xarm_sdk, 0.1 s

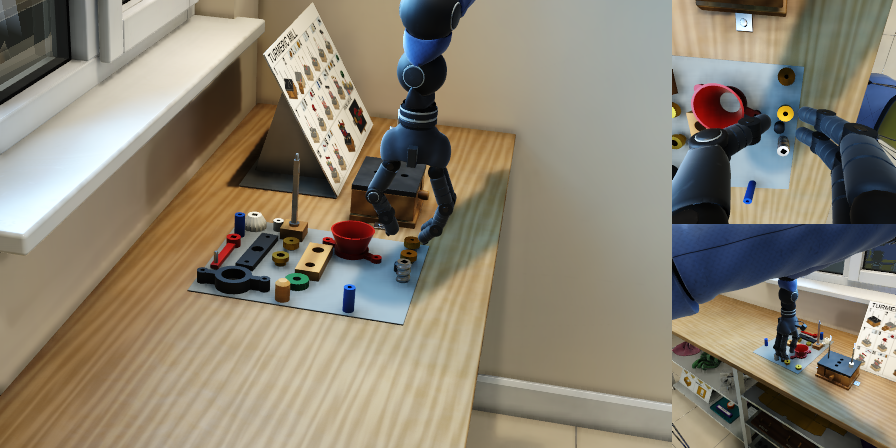R 665 -76 71, -1 -1 -100, -99 -15 1, 34, tips 0 -29 177, 15 27 178, -15 27 178. Base. Camera 261 1483 814, 29 -86 -42, -94 -35 6
arm.set_servo_cartesian([665.3, -75.9, 71.4, 179.3, -0.3, -81.3])
arm.set_gripper_position(187)
arm.move_thumb(0.0, -28.8, 177.0)
arm.move_index(15.2, 27.5, 178.1)
arm.move_middle(-15.2, 27.2, 178.4)
base.move(0.0, 0.0, 0.0)

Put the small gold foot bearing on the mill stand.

arm.set_servo_cartesian([664.9, -76.7, 68.7, 179.5, -0.1, -81.2])
arm.set_gripper_position(188)
arm.move_thumb(0.0, -29.5, 177.0)
arm.move_index(15.2, 27.5, 178.0)
